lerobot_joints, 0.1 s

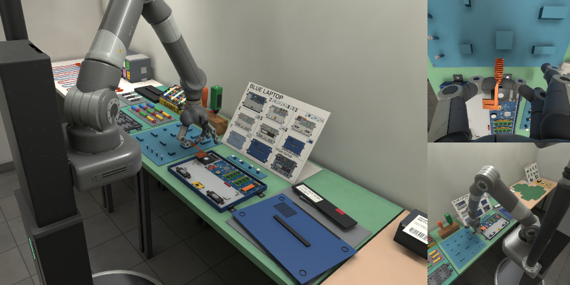R joints -38 37 -22 119 20 31 -12, 510 154 53, 4 0 -100, 100 -1 4, 8, tips 0 -17 158, 30 95 176, 0 14 161, -30 95 176. Torso joints 784. Base. Camera -225 -868 737, 56 68 -47, 79 -61 5
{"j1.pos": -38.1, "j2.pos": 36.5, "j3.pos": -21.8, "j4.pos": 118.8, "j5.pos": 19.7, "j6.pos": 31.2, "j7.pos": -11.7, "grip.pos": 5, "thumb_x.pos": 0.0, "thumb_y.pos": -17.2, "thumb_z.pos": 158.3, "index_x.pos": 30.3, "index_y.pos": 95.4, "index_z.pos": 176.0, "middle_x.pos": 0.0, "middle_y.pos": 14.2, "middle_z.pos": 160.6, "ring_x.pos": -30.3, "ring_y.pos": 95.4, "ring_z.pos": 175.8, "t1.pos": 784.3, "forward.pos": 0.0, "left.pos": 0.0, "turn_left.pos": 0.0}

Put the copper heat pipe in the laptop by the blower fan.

{"j1.pos": -30.6, "j2.pos": 37.2, "j3.pos": -20.6, "j4.pos": 117.1, "j5.pos": 18.8, "j6.pos": 30.4, "j7.pos": -18.0, "grip.pos": 0, "thumb_x.pos": 0.0, "thumb_y.pos": -7.3, "thumb_z.pos": 152.2, "index_x.pos": 30.3, "index_y.pos": 95.0, "index_z.pos": 175.9, "middle_x.pos": 0.0, "middle_y.pos": -1.9, "middle_z.pos": 151.5, "ring_x.pos": -30.3, "ring_y.pos": 95.2, "ring_z.pos": 175.7, "t1.pos": 784.3, "forward.pos": 0.0, "left.pos": 0.0, "turn_left.pos": 0.0}
